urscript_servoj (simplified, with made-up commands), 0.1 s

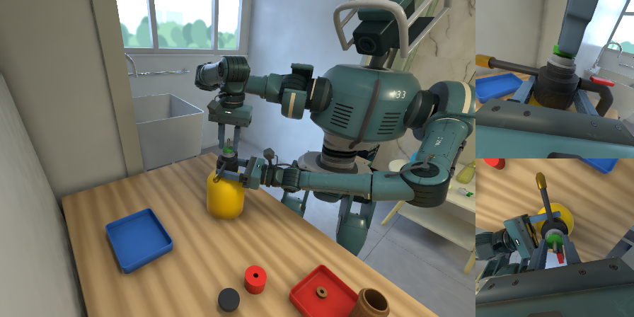R joints 136 90 -118 131 -78 103 37, 300 -358 242, 1 0 -100, 9 -100 1, 31. L joints 71 -18 -112 78 -62 -25 -41, 300 -370 166, 9 -100 0, -100 -9 0, 67. Torso joints 432. Base. Camera 851 -161 534, -83 -25 -50, -33 94 7
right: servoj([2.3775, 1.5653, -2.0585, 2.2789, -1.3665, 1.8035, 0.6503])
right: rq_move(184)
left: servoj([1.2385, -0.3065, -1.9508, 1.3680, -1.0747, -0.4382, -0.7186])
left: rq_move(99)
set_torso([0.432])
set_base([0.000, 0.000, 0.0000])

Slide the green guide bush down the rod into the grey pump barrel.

right: servoj([2.3409, 1.5792, -2.0808, 2.2875, -1.4089, 1.7658, 0.6402])
right: rq_move(254)
left: servoj([1.2367, -0.3084, -1.9491, 1.3616, -1.0795, -0.4337, -0.7133])
left: rq_move(121)
